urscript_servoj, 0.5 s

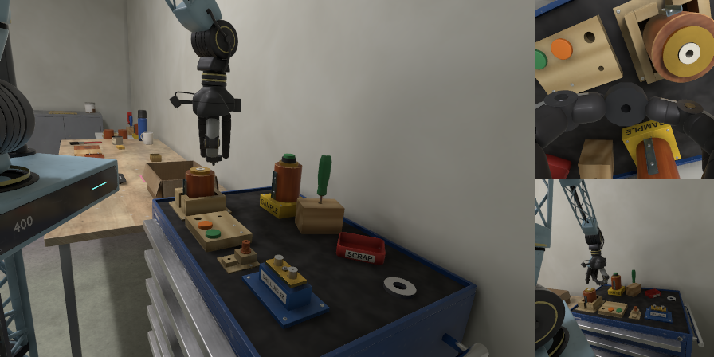R joints -14 7 30 132 -6 42 -51, 388 295 164, 1 0 -100, -17 99 0, 34, tips 0 -29 158, 30 97 176, 0 28 159, -30 95 176. Torso joints 583. Camera 556 -480 339, -3 96 -27, 100 5 7
servoj([-0.2396, 0.1280, 0.5257, 2.2986, -0.1089, 0.7257, -0.8973])
rq_move(198)
set_thumb([0.000, -0.029, 0.158])
set_index([0.030, 0.097, 0.176])
set_middle([0.000, 0.028, 0.159])
set_ring([-0.030, 0.095, 0.176])
set_torso([0.583])

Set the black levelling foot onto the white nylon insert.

servoj([-0.2027, 0.1172, 0.6458, 2.2733, -0.1032, 0.7725, -1.6394])
rq_move(223)
set_thumb([0.000, -0.021, 0.154])
set_middle([0.000, 0.018, 0.155])
set_ring([-0.030, 0.095, 0.177])
